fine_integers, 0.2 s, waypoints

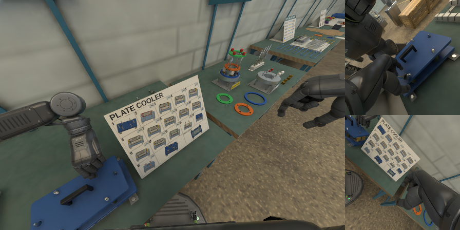R 264 -330 313, 0 0 -100, 70 71 0, 25, tips 15 19 124, 15 74 125, 6 43 74, -10 40 66, -22 39 60. L 238 262 116, -4 0 -100, 94 34 -4, 33, tips 15 -14 124, 15 -80 125, 6 -44 74, -10 -41 66, -21 -39 59. Base. Head -3 46. Camera 88 -4 538, 67 -3 -74, -5 -100 0
26428,-32966,31274,11864,29083,18,2451,1498,1924,12408,1490,7422,12541,602,4328,7365,-1001,4027,6615,-2150,3863,5959,23799,26232,11620,-17874,-25412,437,3300,1469,-1386,12423,1465,-8000,12517,623,-4371,7410,-1003,-4055,6571,-2144,-3931,5932,0,0,0,-473,8040

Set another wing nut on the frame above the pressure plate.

26441,-32965,31270,11866,29085,27,2394,1507,1931,12409,1481,7383,12536,596,4346,7395,-1005,4032,6615,-2124,3861,5969,25000,26928,13345,-17148,-25923,442,3276,1482,-1419,12418,1464,-8031,12539,625,-4373,7422,-1013,-4067,6510,-2119,-3935,5932,6,5,-2,-481,8032
